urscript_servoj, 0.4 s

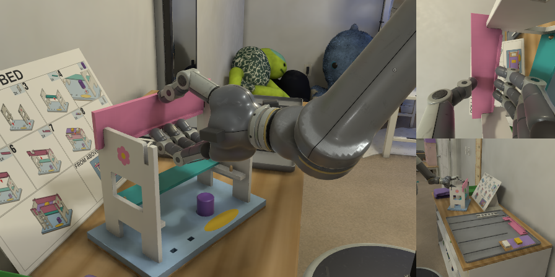R joints -84 78 -33 81 -77 75 -57, 586 385 207, 86 -50 -12, -10 5 -99, 35, tips 0 -30 176, 30 29 178, 0 28 178, -30 28 178. Torso joints 836. Base. Camera 415 998 429, 16 -91 -39, -98 -18 1
servoj([-1.4648, 1.3615, -0.5830, 1.4114, -1.3398, 1.3022, -0.9935])
rq_move(197)
set_thumb([0.000, -0.030, 0.176])
set_index([0.030, 0.029, 0.178])
set_middle([0.000, 0.028, 0.178])
set_ring([-0.030, 0.028, 0.178])
set_torso([0.836])
set_base([0.000, 0.000, 0.0000])

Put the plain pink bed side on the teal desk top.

servoj([-1.4609, 1.3806, -0.5783, 1.3957, -1.3374, 1.3053, -0.9891])
rq_move(221)
set_thumb([0.000, -0.005, 0.166])
set_index([0.030, 0.016, 0.174])
set_middle([0.000, 0.015, 0.174])
set_ring([-0.030, 0.015, 0.174])
